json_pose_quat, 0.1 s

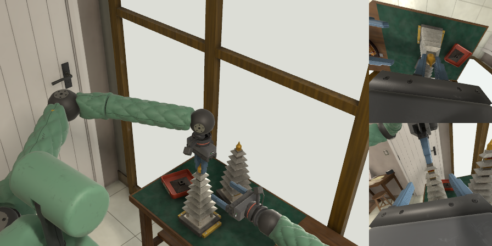R 704 -124 245, 28 96 0, 96 -28 0, 88. L 740 -11 279, 0 0 -100, 33 95 0, 21. Camera -350 -586 1314, 71 42 -56, 51 -86 -1
{"right": {"position": [0.704, -0.124, 0.245], "rotation": [0.424, -0.566, -0.425, -0.565], "gripper": 0.088}, "left": {"position": [0.740, -0.011, 0.279], "rotation": [0.000, 0.165, 0.986, 0.002], "gripper": 0.021}}

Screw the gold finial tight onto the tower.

{"right": {"rotation": [0.423, -0.566, -0.425, -0.565]}, "left": {"position": [0.738, -0.011, 0.279], "rotation": [-0.001, 0.319, 0.948, 0.000], "gripper": 0.033}}
